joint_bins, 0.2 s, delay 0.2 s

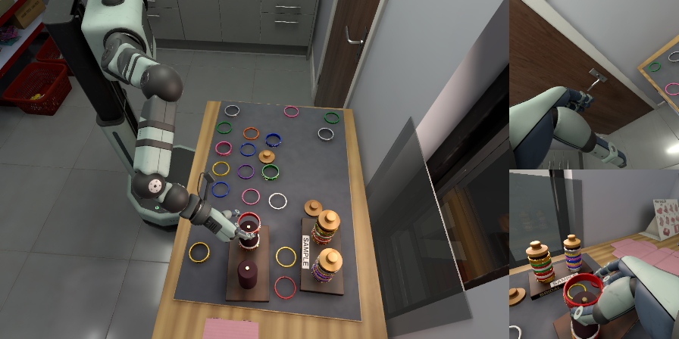R joints 129 50 -77 78 -68 23 42, 351 -709 168, 69 23 -69, 33 -94 1, 35, tips 13 8 104, 12 73 106, 5 37 53, -8 36 47. L joints 153 3 64 78 72 -31 -16, 499 9 432, 0 0 -100, -100 0 0, 81, tips 13 10 103, 18 -89 104, 3 -89 105, -11 -90 102. Torso joints 762. Base. Camera 312 -1023 893, 11 55 -83, 98 -18 1

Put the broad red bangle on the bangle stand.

124 136 138 125 130 133 122 63 128 128 128 128 128 128 128 128 128 128 128 128 128 128 128 128 128 128 128 255 128 128 128 128 128 128 128 128 128 128 128 128 128 128 128 128
